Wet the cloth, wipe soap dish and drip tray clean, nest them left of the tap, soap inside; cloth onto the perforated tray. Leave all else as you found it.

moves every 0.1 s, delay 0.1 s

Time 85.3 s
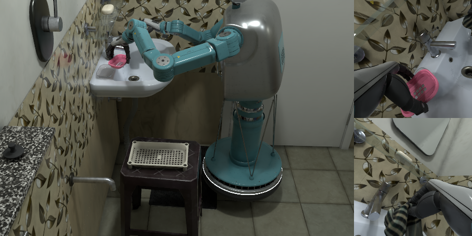C535 R449725771424565505441428537000t512537625i522548625m503550627e549748802 L431732709495600500593505464074t516497625i521408626m504408625e488705636

L474509512499483502500
L474511510500485502500
L475515507500490501500
L478518504500495501500
L484518502500498501500
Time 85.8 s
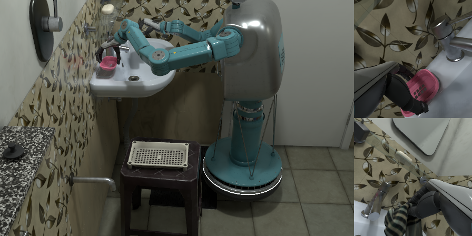C535 R449725771424565505441428537000t512537625i522548625m503550627e549748802 L417739714494600498599506488074t516497625i521408626m504408625e484706651

L491516500
L496514500
L498513500t500489500i499507500m500504500
L500508500t500496500i500502500m500501500e500500499
Lt500501500i500499500m500499500
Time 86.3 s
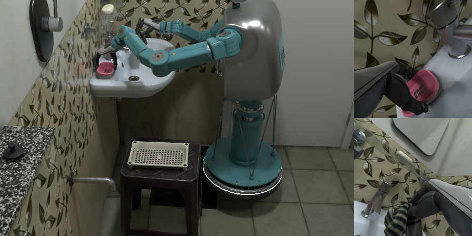C535 R449725771424565505441428537000t512537625i522548625m503550627e549748802 L413746715493600498599507489074t516497625i521408625m504408625e484709654

Lt500501500i500499500m500499500
Lt500502500i500498500m500498500
Li500498500m500498500
Lt500501500m500498500
Lt500502500
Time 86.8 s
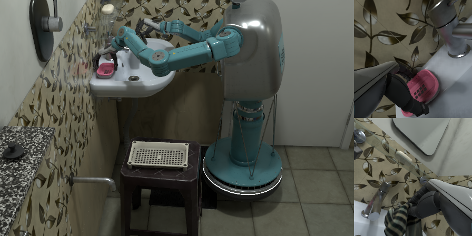C535 R449725771424565505441428537000t512537625i522548625m503550627e549748802 L414746715493600498599507489080t516500624i521405625m504405625e484709653

hold
Lt499501500
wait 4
L500501498
hold
hold
hold
